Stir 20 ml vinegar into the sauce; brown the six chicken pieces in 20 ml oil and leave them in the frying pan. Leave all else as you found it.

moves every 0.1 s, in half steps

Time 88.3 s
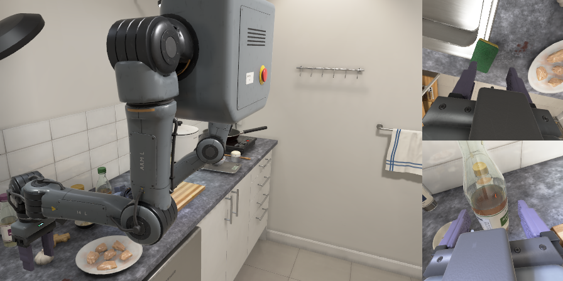C516 R396656570422531554557500582088e507585523 L389642443500600500535500594055e472587408

R588478458495490488500
R598482468492482482500
R603486473489476478500
R604488474489474475500
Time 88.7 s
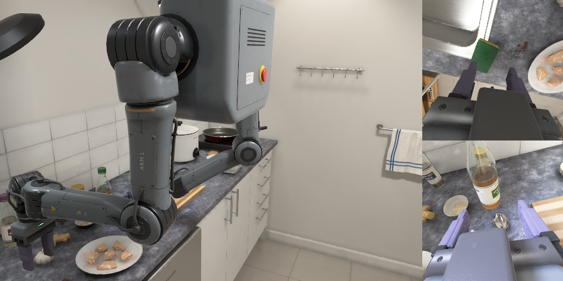C516 R414652562421542545549499587088e539586526 L389642443500600500535500594055e472587408

R603490476487474474500
R595506478489474475500
R577538486491478479500
R548562493493486484500
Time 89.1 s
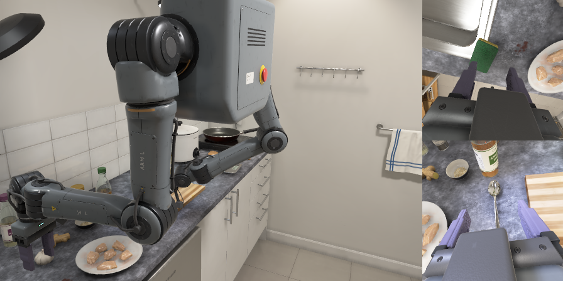C516 R438655556425562524530499595088e558578537 L389642443500600500535500594055e472587408

R515568497
R496554500498498499500
R493526501
hold
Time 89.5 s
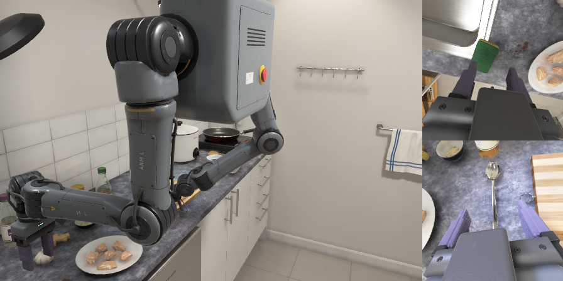C516 R439666556427565521527500596088e555580537 L389642443499600500535500594055e472587408

hold
R500500500
hold
hold
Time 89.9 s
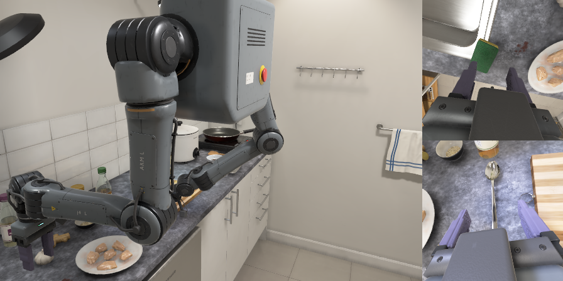C516 R439666556427565521527500596088e555580537 L389642443499600500535500594055e472587408

hold
R500502500
hold
R500500500
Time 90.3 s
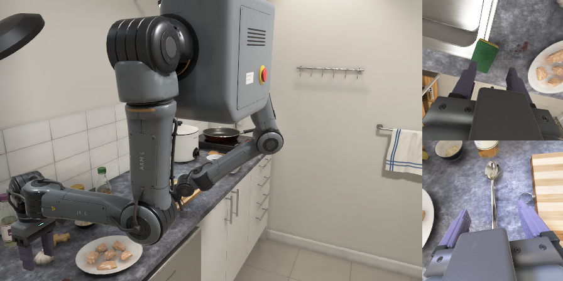C516 R439666556427565521527500596088e554580537 L389642443499600500535500594055e472587408

hold
R500500500500500500460
R497510501500502500460
R492520502502506501460
